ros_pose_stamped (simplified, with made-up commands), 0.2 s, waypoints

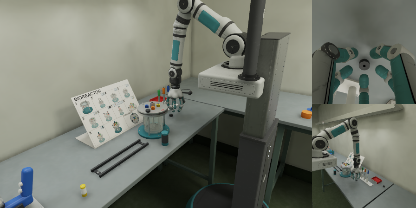R 446 -27 62, -1 -1 -100, 53 85 -1, 44, tips 0 -30 147, 28 -9 146, 18 24 146, -18 24 147, -29 -9 146. Base. Camera -311 1147 673, 57 -73 -38, -79 -61 -4
pose: {position: {x: 0.4457, y: -0.0265, z: 0.0617}, orientation: {x: -0.277, y: -0.961, z: 0.004, w: 0.001}}
gripper: {position: 0.0440}
thumb: {thumb_x: 0.0000, thumb_y: -0.0300, thumb_z: 0.1465}
index: {index_x: 0.0282, index_y: -0.0090, index_z: 0.1462}
middle: {middle_x: 0.0176, middle_y: 0.0242, middle_z: 0.1462}
ring: {ring_x: -0.0177, ring_y: 0.0244, ring_z: 0.1468}
little: {little_x: -0.0287, little_y: -0.0087, little_z: 0.1463}
base: {forward: 0.0000, left: 0.0000, turn_left: 0.000}

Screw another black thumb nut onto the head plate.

pose: {position: {x: 0.4616, y: -0.0144, z: 0.0517}, orientation: {x: -0.277, y: -0.961, z: 0.005, w: 0.002}}
gripper: {position: 0.0361}
thumb: {thumb_x: 0.0000, thumb_y: -0.0280, thumb_z: 0.1460}
index: {index_x: 0.0258, index_y: -0.0086, index_z: 0.1457}
middle: {middle_x: 0.0161, middle_y: 0.0222, middle_z: 0.1457}
ring: {ring_x: -0.0152, ring_y: 0.0214, ring_z: 0.1458}
little: {little_x: -0.0262, little_y: -0.0083, little_z: 0.1458}
base: {forward: 0.0003, left: 0.0000, turn_left: 0.000}
